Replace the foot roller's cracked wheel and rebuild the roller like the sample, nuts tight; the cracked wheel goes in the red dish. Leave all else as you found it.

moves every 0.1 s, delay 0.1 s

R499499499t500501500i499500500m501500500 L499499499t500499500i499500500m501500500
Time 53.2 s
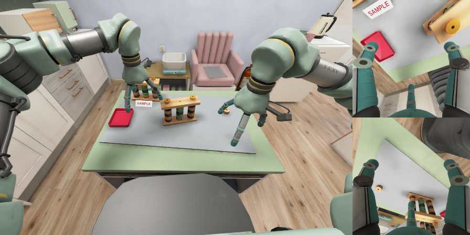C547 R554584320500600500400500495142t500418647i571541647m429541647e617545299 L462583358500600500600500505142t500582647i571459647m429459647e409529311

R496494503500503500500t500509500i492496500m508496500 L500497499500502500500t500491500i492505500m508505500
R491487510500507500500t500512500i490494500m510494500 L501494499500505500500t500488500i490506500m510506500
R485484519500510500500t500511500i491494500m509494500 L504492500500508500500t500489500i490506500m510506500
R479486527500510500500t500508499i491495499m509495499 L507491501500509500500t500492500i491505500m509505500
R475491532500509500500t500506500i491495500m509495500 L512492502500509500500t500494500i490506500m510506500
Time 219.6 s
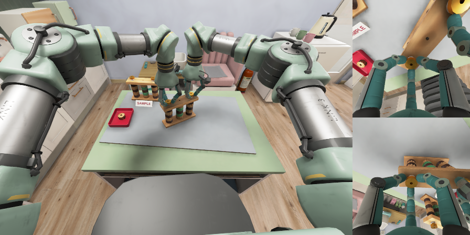C547 R518591376500600500401500488028t500478646i518511646m480509647e565532323 L490590362500600500599500512027t500522646i519490646m482490646e436524316

R499499498500436500500i502501500m498501500 L500499499500436500500t500501500
R499499499500431499500m499502500 L499499498500431500500t500501500i502498500m498499500e501510503
R499499498500430499500t500499500i502501500m499502500 L500499498500430500500m498498501
R500498499500430500500 L499499498500430500500t500502501i502498501
R500499498500431500500t500498501m499501500 L499499498500431500500
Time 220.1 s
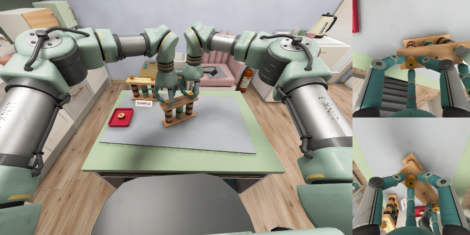C547 R517591376500600500454500411033t500476646i521513646m478512647e564530323 L490590362500600500546500589032t500524646i521488646m479488646e435526317

R500499498500431500500 L500499498500431500500
R500499498501431500500m500501500 L500499498500431500500t500501500
R500498499500431500500i501500500m500501500 L500499499500430500500
R500498499500431500500 L499499499500430500500
R500499499500430499500 L499499499500431500500
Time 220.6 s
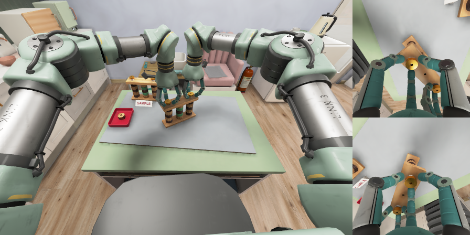C547 R517591376500600500550500413035t500474647i522513646m478513647e564528322 L490590362500600500449500586034t500526646i522488647m478488646e435528317

R499499498500430500500 L499499498500431500500
R500499498500430500500 L500499498500431500500m499499500
R500498498500431500500 L500499498500430500500
R500498498500431500500 L500498498500430500500
R500499498501431500500 L499498499500430500500
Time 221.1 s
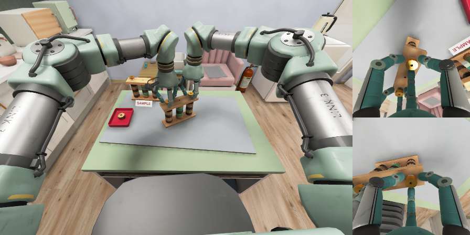C547 R517591376500600500600500497035t500474647i522513646m478513647e563527322 L490590361500600500400500503035t500526646i522488647m478487646e434531318

R500499498500430500500 L500498499500431500500
R500499498500430500500 L499499499500431500500
R500498499500434499500 L500499498500435500500
R500498499500453500500 L500499498500453500500
R500498499500475500500
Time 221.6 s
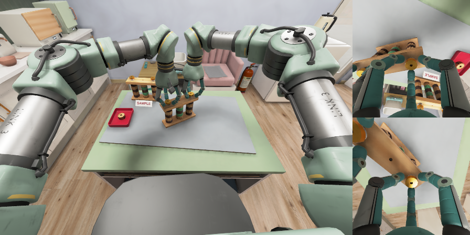C547 R517591376500600500560500580035t500474647i522513646m478513647e563525322 L490590361500600500440500420035t500526646i522488647m478487646e434533318

R500499498 L499499499500492500500
hold
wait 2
L500499498
R500499498500502500500t500509500i493496501m508495500 L500499498501501500500t500492500i492504500m507504500
R500499498500504500500t500513500i490494501m511494500 L500499498501504500500t500488500i489506500m510506500
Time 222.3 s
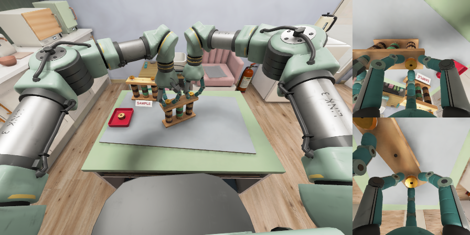C547 R517591376500600500555500584033t500476647i522513647m479512647e563526322 L490590361500600500445500416033t500525646i521488647m478487646e434534318

R500499499500510500500i490494500 L500499499500510500500t500488500m510506500
R500499499501516500500t500507497i492495496m508495496 L500499499500517500500t500498499i496502498m504502498
R500500499501530500500t500516490i479488486m520488486 L500500499500529500500t500489493i484509489m516509490
R500500499500546500500t500524484i470483476m530482476 L500501499500546500500t500479486i473516478m527516479
R500499499500560500500t500525484i469483476m530482476 L500499499500559500500t500475484i469518475m532518475
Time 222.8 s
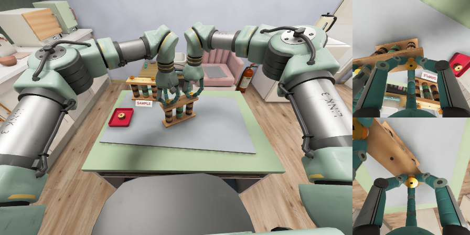C547 R517592376500600500578500563020t500482647i516509647m485509646e563526322 L490591362500600500422500437021t500518646i515492646m483491646e434533318

R500498499500566500500t500526484i469482476m530482476 L500498498500567500500i470517477m531517477
R500498499501569500500 L500498498500569500500i471515478
R500498498501569500500 L500498498500569500500t500477486i470513478m529519477
R500498498500570500500e497509503 L500498499500569500500i469512478m529520477
R500497498500569501500 L500498499500569500500
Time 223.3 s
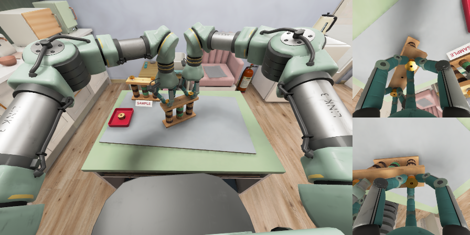C547 R517592376500600500592500460019t500483646i516510646m484505645e563527322 L490591361500600500408500539019t500517645i516494645m484489646e434530317

R500497499500570501500i469481476m531487478 L500497499500569500500
R500497498501569500500 L500497498500570500500m528521477
R500497497500569500500i470479475m532490478 L500497497500570500500
R500497498500569500500 L499498498501570500500i469511478
R500497498500570501500 L499498498501569500500
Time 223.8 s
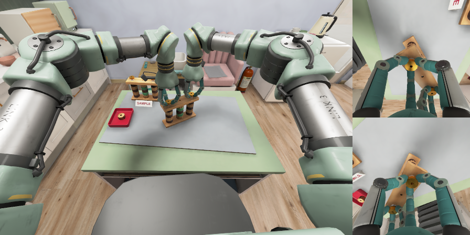C547 R517592376500600500515500401019t500484645i518510646m485507645e564529322 L490591361500600500485500599019t500517645i514493645m483490646e435527317

R500498498500570500500 L499498498501569500500
R500498498501570500500 L499498498500569500500
R500498498500569500500 L500498498500569500500t500478487i472514480
R500498498501569500500t500523487i464484475m527485481 L500498498500570500500i475515481m534517476
R500498498500569501500i462486475m524484482 L499498498500570500500
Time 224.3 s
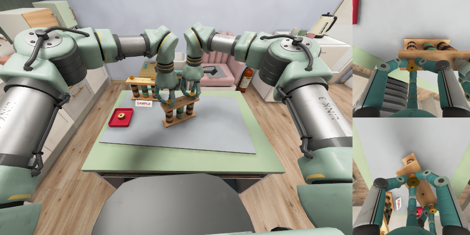C547 R518592376500600500431500427019t500485645i523505647m491510644e565531323 L490591361500600500569500573020t500517645i510490644m478493646e435525316

R499498498500570501500i461488474m522483482 L499498498501570501500i477516482m536514476
R499498498500570501500 L499498498500569500500
R499498499501558500500t501522487i459489474m521481482 L500498498500558500500i478518483m537513476
R499498498501536500500 L499498498500536500500i479521481m539511474
Rt501522487i459490474 Lt499480488i478526479m537507476
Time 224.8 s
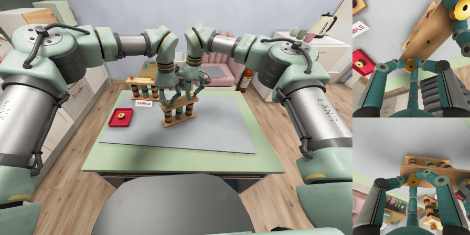C547 R518592376500600500400500508019t500485645i523505647m491511644e565533323 L490591362500600500600500493019t500515644i509483645m481500644e436524316

R499497498500504500500t501522486i458491473 Lt499480489i478530478m536503478
Rt501522486m520480482 L500497498t499481489i478532477m535501479
Rt501522487i457492473m520480483 Lt499481489i479532477m536500479
Rt502522487i457493473 Lt499481489i480533477m536499479
Rt502522487 Lt499481489i480534477m537498479
